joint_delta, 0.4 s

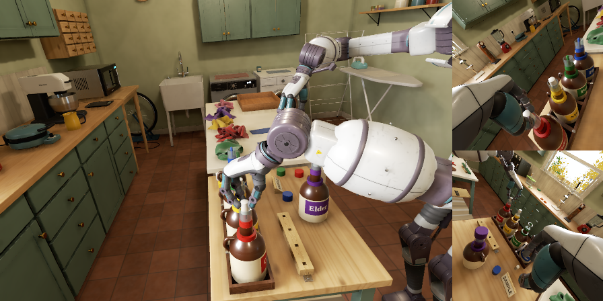R joints 84 63 -76 121 66 -61 30, 620 -200 318, 0 0 -100, 87 50 0, 41, tips 22 27 153, 34 89 155, 9 88 154. L joints 64 31 -37 73 57 -70 -8, 874 228 242, 1 -4 -100, -87 50 -2, 11, tips 21 -41 153, 34 -71 155, 9 -75 154. Torso joints 554. Camera 925 804 664, -2 -91 -42, -100 6 -8

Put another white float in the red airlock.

Rt500500500 L498499500499499502499489t501493498i499505498m500503499
